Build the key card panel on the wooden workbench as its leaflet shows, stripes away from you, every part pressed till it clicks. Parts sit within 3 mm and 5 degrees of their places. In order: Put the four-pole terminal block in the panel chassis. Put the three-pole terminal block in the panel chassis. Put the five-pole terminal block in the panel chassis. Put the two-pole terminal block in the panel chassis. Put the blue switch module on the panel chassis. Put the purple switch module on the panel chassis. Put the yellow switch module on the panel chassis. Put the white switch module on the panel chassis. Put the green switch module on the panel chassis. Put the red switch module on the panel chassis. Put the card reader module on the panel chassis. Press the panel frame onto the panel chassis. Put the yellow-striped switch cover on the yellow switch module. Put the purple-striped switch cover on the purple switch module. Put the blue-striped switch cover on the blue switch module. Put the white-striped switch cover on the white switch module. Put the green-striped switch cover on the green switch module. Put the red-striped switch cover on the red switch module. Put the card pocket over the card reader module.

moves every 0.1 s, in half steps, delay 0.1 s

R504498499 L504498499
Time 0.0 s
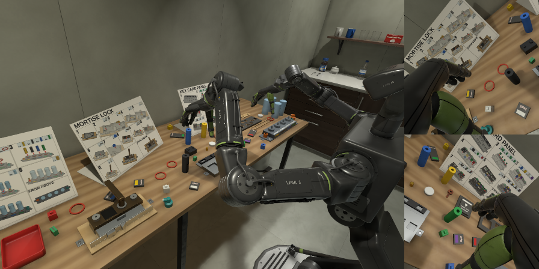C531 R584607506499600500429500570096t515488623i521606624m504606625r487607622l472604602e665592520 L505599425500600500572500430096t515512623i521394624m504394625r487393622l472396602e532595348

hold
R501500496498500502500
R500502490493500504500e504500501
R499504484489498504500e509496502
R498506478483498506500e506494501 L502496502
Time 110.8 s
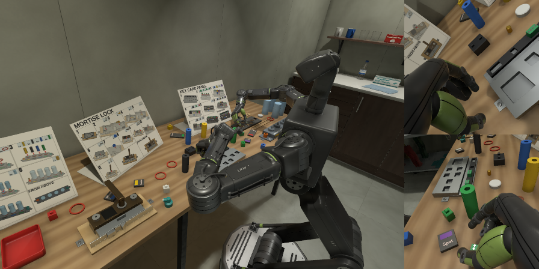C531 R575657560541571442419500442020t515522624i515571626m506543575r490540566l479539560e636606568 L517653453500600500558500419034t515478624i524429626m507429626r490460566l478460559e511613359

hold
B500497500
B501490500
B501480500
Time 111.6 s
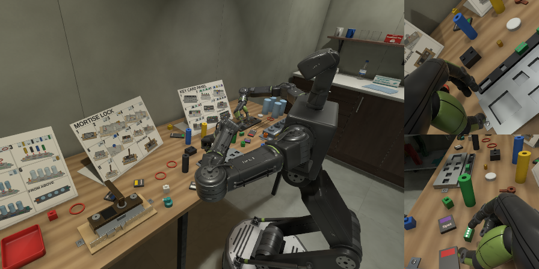C531 R583657576541571442419500442020t515522624i515571626m506543575r490540566l479539560e644606585 L525653469500600500558500419034t515478624i524429626m507429626r490460566l478460559e519613376

B503444500
B503441500
B503442500
B502443500
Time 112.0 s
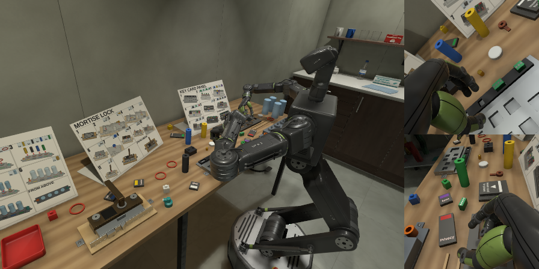C531 R595657599541571442419500442020t515522624i515571626m506543575r490540566l479539560e656606608 L536653492500600500558500419034t515478624i524429626m507429626r490460566l478460559e531613398

B502446500
B503451500
B503459499
B502467500
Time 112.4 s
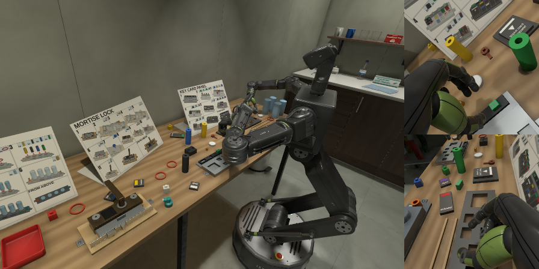C531 R605657620541570442418500442020t515522624i515571626m506543575r490540566l479539560e666606627 L546653512500600500558500419034t515478624i524429626m507429626r490460566l478460559e540613417

R498496492502500500500 B501476500
B500486500
hold
hold
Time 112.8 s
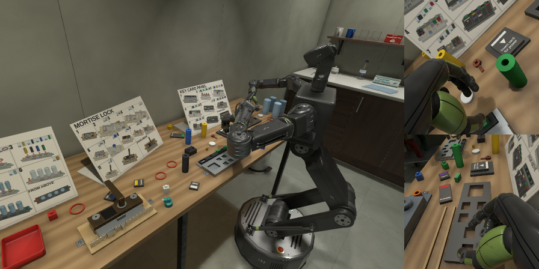C531 R608657625541571442418500442020t515522624i515571626m506543575r490540566l479539560e669606634 L550653518500600500558500419034t515478624i524429626m507429626r490460566l478460559e544613423

hold
hold
hold
hold
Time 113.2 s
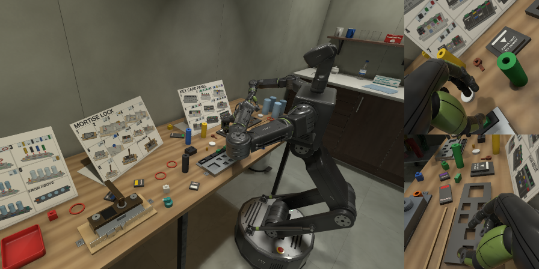C531 R608657625541571442418500442020t515522624i515571626m506543575r490540566l479539560e669606633 L549653518500600500558500419034t515478624i524429626m507429626r490460566l478460559e544613424

hold
hold
R481494508505506505500 L505480503
R459490520511514512500 L511464514
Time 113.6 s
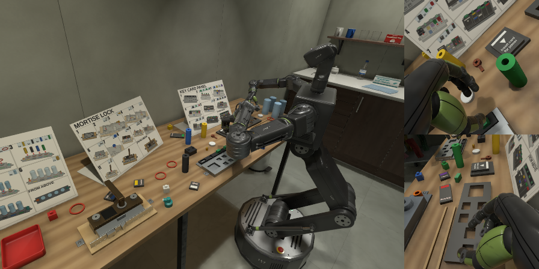C531 R606657626539572443417500444020t515522624i515571626m506543575r490540566l479539560e669606633 L550651518500600500558500419034t515478624i524429626m507429626r490460566l478460559e543612425

R439488531516522517500 L529466541
R422486540522528520500 L546478566
R415484546525532522500 L553486581
R411484547527534523500e484486501 L556488585
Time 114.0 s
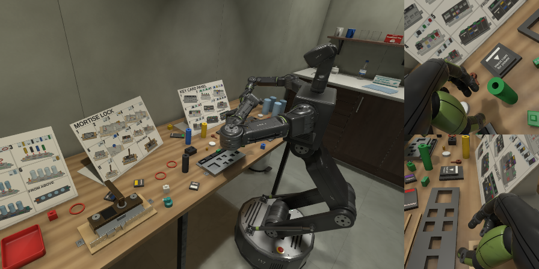C531 R589655635517584449408495461020t515522624i515571626m506543575r490540566l479539560e665605633 L558646532500600500558500419034t515478624i524429626m507429626r490460566l478460559e537613445

R411482543531534520500 L558492584e487496627
R411482543532536518500 L557498582
R408484541532536516500 L555506581
R406486541532536516500 L552520577
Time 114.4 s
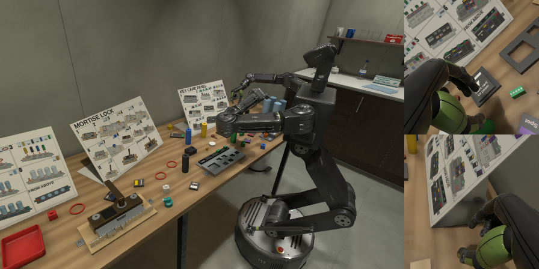C531 R568653646494595468402488484020t515522624i515571626m506543575r490540566l479539560e660602633 L571646551500600500558500419034t515478624i524429626m507429626r490460566l478460559e537613473

R406490541533536514500e460482496 L537542554
R408496539535538511500 L522560528
R417506533531534510500 L510556508
R430518526526528507500 L504540499
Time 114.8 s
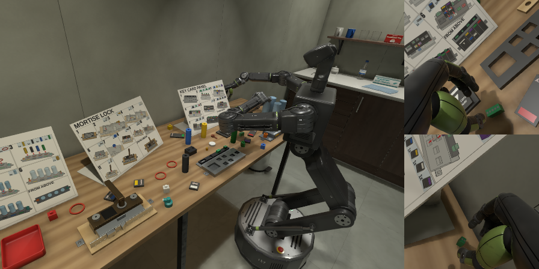C531 R548653656481598494402481507020t515522624i515572626m506543575r490540566l479539560e650599632 L576657559500600500558500419034t515478624i524429626m507429626r490460566l478460559e540620482

R458530517517518503500 L500520498
R487534505 L500506498
R502522500502502502500
R502506498
